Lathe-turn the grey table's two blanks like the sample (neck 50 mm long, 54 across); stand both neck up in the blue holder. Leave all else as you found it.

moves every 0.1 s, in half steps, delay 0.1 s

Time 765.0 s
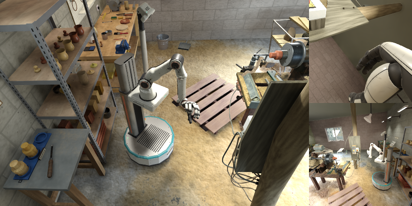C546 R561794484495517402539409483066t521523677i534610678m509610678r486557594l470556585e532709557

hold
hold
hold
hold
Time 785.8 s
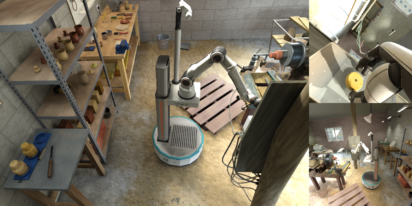C546 R699784462496499400599512496058t522527677i534607678m509606678r486557592l470556584e608697556

R496498502
hold
hold
hold
R495504498499500503500
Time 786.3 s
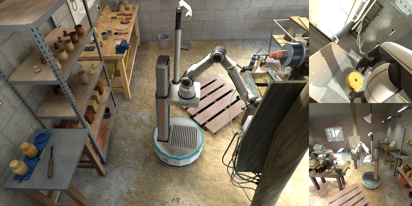C546 R699784462496499400599512496058t522527677i534607678m509606678r486557594l470556584e608697556

R490508498500500504500
R492506497
R496500500
R496500513500502491500
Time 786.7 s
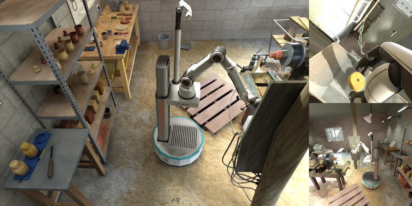C546 R698785462496499400599514495058t521527677i534607678m509606678r486557594l470556584e608697556

R498502530500502482500
R497502547500502473500
R494502555500502469500
R485502550499502467500
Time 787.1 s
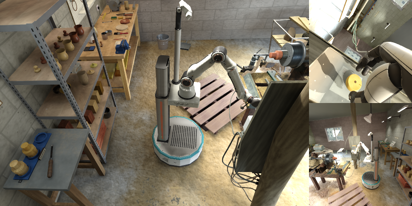C546 R698786471494501400600495494058t521527677i534607678m509606678r486557594l470556584e611698559

R479500542499504467500
R467500532499506467500
R455498523497506468500
R449498519498506470500
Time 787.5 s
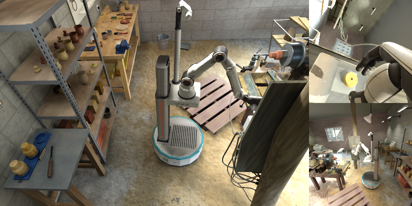C546 R692787478493503400596473492058t521527677i534607678m509606678r486557594l470556584e613699560

R447498516497506472500
R446498514495506473500
R446498514496506475500
R445498515494504476500
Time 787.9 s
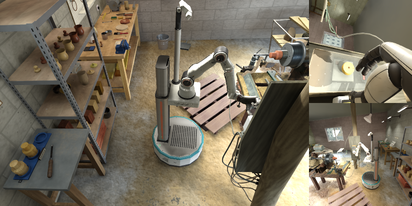C546 R681786481491504400588453491058t521527677i534607678m509606678r486557594l470556584e615700561

R445498515494502479500
R445500515493500481500
R446498514494498483500
R454500510495498489500
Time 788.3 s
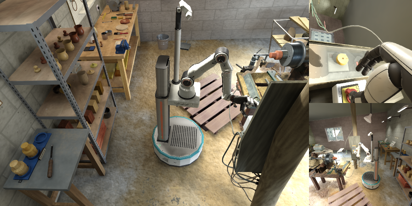C546 R668786485494502400579438494058t521527677i534607678m509606678r486557594l470556584e616701560

R463500507496500493500
R479498504497500495500
hold
hold
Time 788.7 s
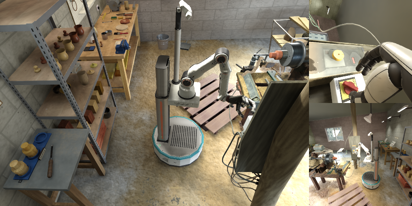C546 R664786486496501400576435496058t521527677i534607678m509606678r486557594l470556584e616702559

R498500501498502501500
hold
hold
R501494484t500504500i500497500m500497500
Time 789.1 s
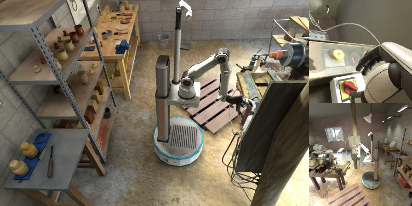C546 R664786487495500400576436496058t521527677i534607678m509606678r486557594l470556584e617702559

R505490466500502500500t500509500i500492500m500491500
R504490455t500506500i500489500m500494500
R501492453t500505500i500495500m500495500
R496496453t500500499m500499500
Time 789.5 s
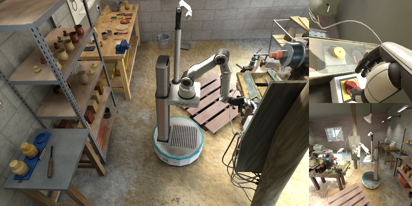C546 R665785478494500400577436495042t521534677i534597678m509599678r486557594l470556584e615702554

R496498457t500508498i500498499m500496499r500500499l500500499
R495498464t500502500i500498500m500498500r499500500l500500501
R495498473t500505499i500497499m500497499r500500499l501500500
R495498487t501514497i499493499m500493498r500501496l500500497
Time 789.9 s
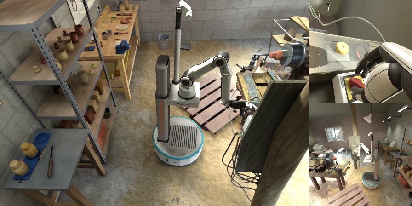C546 R664785470494500400577436495036t521538676i534596678m509596678r486557593l470556584e614703550

R498498496t500501500i500499500m500499500r500500501l500499500
Rt500506499i500497500m500497499r500500499l500500499
Rt499491502i501504501m500504501r500500503l501500502
Rt500497502i500500501m500499501
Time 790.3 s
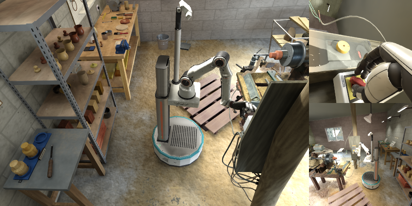C546 R664785469494500400576436496026t522545675i534592677m509592676r486557592l470556583e613703549

R498500501t500499502i500498501m500498502
R499500503500498500500t500504500i500496500
Rt500506500i500494500m500495500
Rt500505500i500495500m500494500
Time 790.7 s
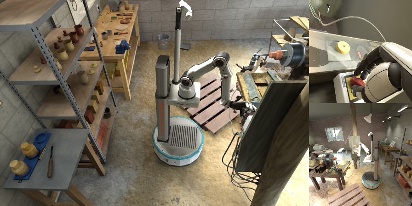C546 R665785469495500400577436496024t521545677i534589678m509590678r486557594l470555585e613703549

Rt500504500i500495500m500494500
Rt500505500i500494500m500494500
Rt500505500i500494500m500494500
R498500501501500502500t500499500i500494500m500494500
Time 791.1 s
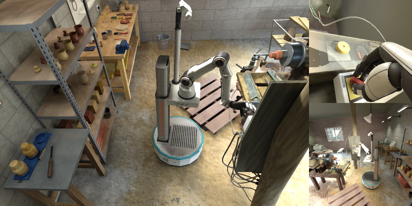C546 R665785469495500400577436496012t522549677i534582678m509582679r486557594l470555585e613703549

R496500500501500515500t500499499m500499499
R493500499501500529500t501512496i499495498m500495497r500500498l500500499
R491502500502500535500t502524493i498491496m499491495r500500496l500500496
R491504500503500537500t502530490i497485494m499487494r500500496l501500496
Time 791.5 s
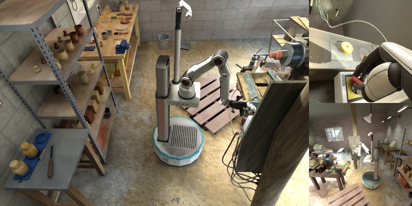C546 R664785469495499400587450496009t523551676i534583679m509580678r486557592l470556583e609699551

R492504502504500538500i496482493r500500496l501501496
R492504502504500538500t500526490i496480492r500500496l501501496
R492506502504500538500r500500496
R489506501506500538500t498526490i498480493m499490495r500501496l500501497
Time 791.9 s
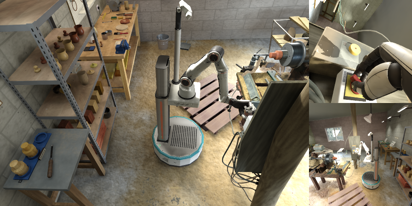C546 R664785469495498400597475495008t526552676i533586679m509578677r486557587l470557578e601693555

R487506502507500539500t497526490m500491495r499501496l500501497
R487506502505500540500
R487504502504500538500t496526490i496478492r499501496l500501497
R489502501506500538500
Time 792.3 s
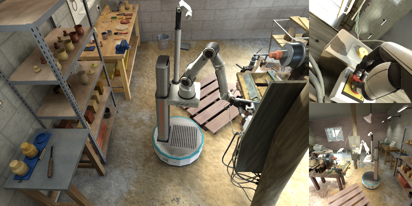C546 R663785469495499400600499495008t524552676i535585679m510579678r486558583l470558575e594689558

R489502501506500538500
R489500501504500538500r500502499l500501499
R489500501504500538500
R489500501504500538500
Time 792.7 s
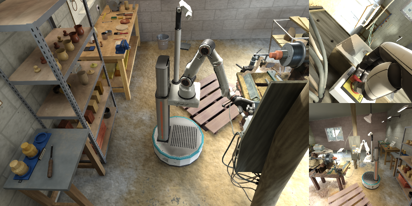C546 R662785469495499400595530495008t524553676i534585679m510579677r486560580l469559573e585684564

R489498501503502537500
R489498501505502536500
R489496501505500536500
R489496501503500537500
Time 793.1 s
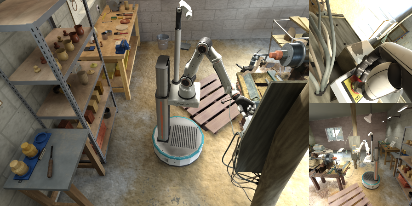C546 R661785469495499400583555496008t523553676i534585679m510580678r486560580l469559572e581683567

R490496503503502537500
R492496502504502534500
R496496502502500521500i497483493m498487494r500501499
hold
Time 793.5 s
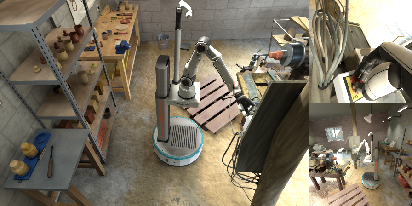C546 R660785469495500400569572496008t521552676i534583679m510581678r486560580l469559572e580682568

hold
hold
R498498501500500500500
hold
hold
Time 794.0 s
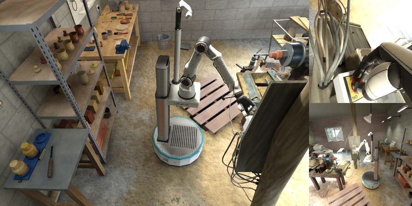C546 R660785469496500400569573497009t522552676i534583679m509581678r486561579l469559572e580682568

hold
Rt500516495i497489496m500493497
Rt500503499i500498499m500499499
Rt500499500i500501500m500501500
Rt500499500i500501500m500501500
Rt499498500i500501500m500501500
Rt499498500i500502500m500502500
Rt499492500i500506500m500508500r500498503l501498503
Rt500488500i499511499m500513500r500499505l501497504
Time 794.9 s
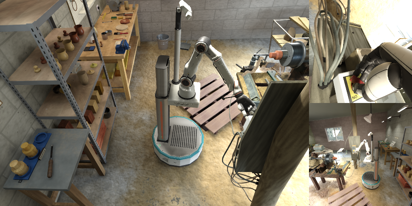C546 R660785469495500400568573497018t521547677i535588679m509586678r486560580l469559573e580682568

Rt500484500i499514499m500516500r500496507l501497508
Rt500483500i499516500m500516500r500498508
Rt500483500i500516500m500517500r500499506
Rt500482500i500516500m500517500r500501505l501500502
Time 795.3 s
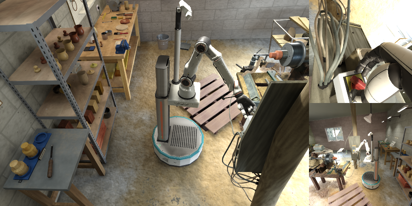C546 R660785469495500400568573497059t521527677i534607678m509607678r486557590l469556581e580682568

Rt500482500i500517500m500517500r500500503l501500502
Rt500482500i500517500m500517500r500500503l500500503
Rt500483500i500517500m500517500
Rm500511500l500500502
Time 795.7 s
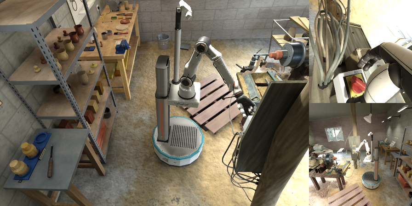C546 R660785469495500400568573497099t521507677i534627678m509627678r486557593l470556583e580682568

hold
Ri500501500
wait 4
R498498510
R498498537500502496500
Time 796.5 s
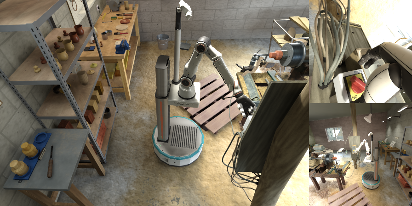C546 R660785469495500400568573497115t521498677i534635678m509635678r486557594l469556585e580682568

R501498560500502491500
R507498571500502487500
R510500560501504479500
R516502537500508473500
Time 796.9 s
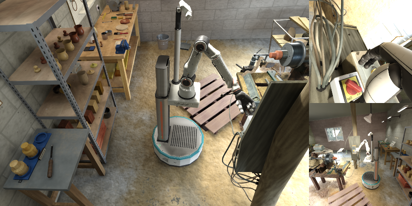C546 R661784482494500400574567496115t521498677i534635678m509635678r486557594l469556585e578682572

R519504515500508469500
R522504507502506468500
R519502506501506466500
R519502506501504466500
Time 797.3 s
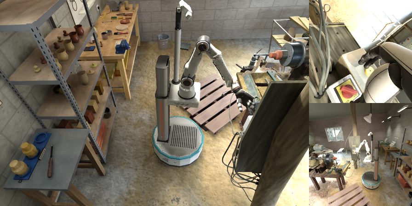C546 R665785486489503401588547492115t521498677i534635678m509635678r486557594l469556585e583683571

R519502506503502467500
R518502504502502465500
R516502505502500465500
R516502505504498464500
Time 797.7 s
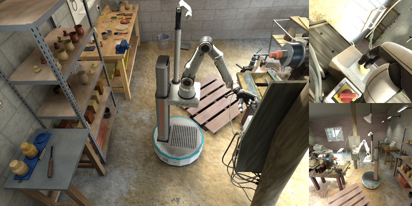C546 R670786487488509401597523490115t521498677i534635678m509635678r486557594l469556585e588684570

R516500505506498463500
R515500503507498465500
R515502503507496465500
R515502503508496467500
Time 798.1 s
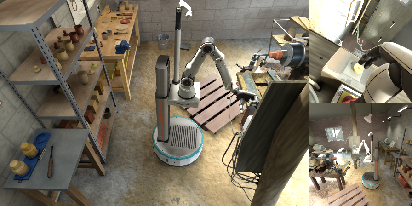C546 R674787489493516402600496492115t521498677i534635678m509635678r486557594l469556585e592686569

R513502504508494467500
R514502506510494466500
R513500504511492465500
R513500504512492467500
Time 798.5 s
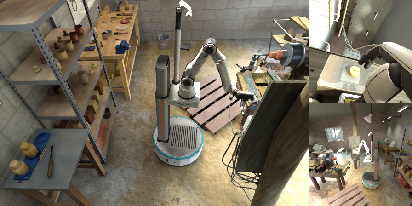C546 R678788490503524403595470495115t521498677i534635678m509635678r486557594l469556585e595687567

R511502504511492468500
R513502503512490467500
R513502503513490469500
R511500504514490470500
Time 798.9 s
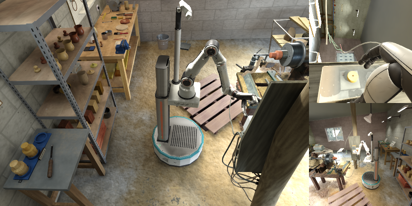C546 R682789491517531407585448498115t521498677i534635678m509635678r486557594l469556585e598689564

R511500504516488469500
R513502503516488469500
R513502503516488469500
R512500501517488471500
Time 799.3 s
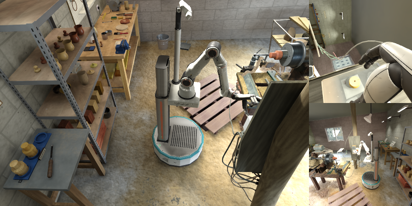C546 R686790492533537413571430497115t521498677i534635678m509635678r486557594l469556585e601691561

R510502502517486471500
R510502502517486471500
R512502501518486473500
R512502501520484474500
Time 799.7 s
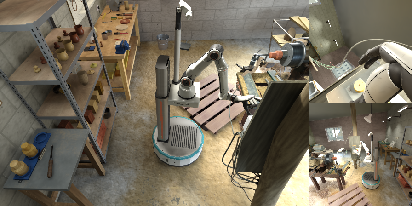C546 R689790493550539423555417493115t521498677i534635678m509635678r486557594l469556585e604694556

R510504502520484474500
R509502500519484475500
R512502501519484475500
R511504499520484474500
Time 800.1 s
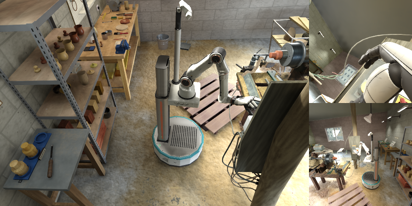C546 R693791494566538436539409486115t521498677i534635678m509635678r486557594l469556585e608698551

R509504500520484477500
R507502501515486481500
R505500502512488487500
hold
